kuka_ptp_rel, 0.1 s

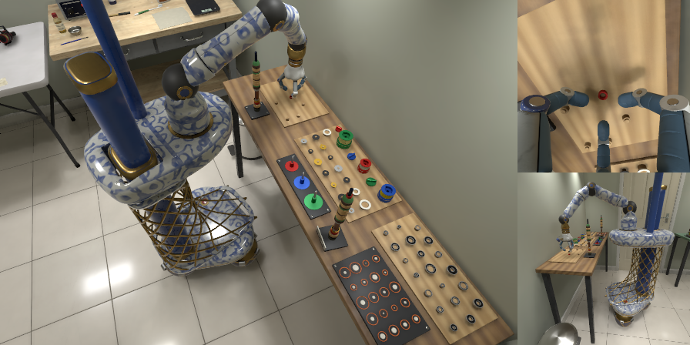R joints 17 60 29 87 -37 44 92, 582 22 823, -1 0 -100, 43 -90 -1, 45, tips 0 -31 133, 26 15 132, -27 15 132. Torso joints 588. Base. Camera -251 -774 1760, 37 46 -81, 77 -63 -1

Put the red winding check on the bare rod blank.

PTP_REL {A1 -0.38, A2 0.86, A3 -0.50, A4 -0.28, A5 -0.24, A6 -0.69, A7 0.19}
GRIP(42.0)
SET_thumb({thumb_x 0.0, thumb_y 2.0, thumb_z -0.5})
SET_index({index_x -2.7, index_y -1.6, index_z 0.1})
SET_middle({middle_x 2.0, middle_y -1.0, middle_z 0.0})
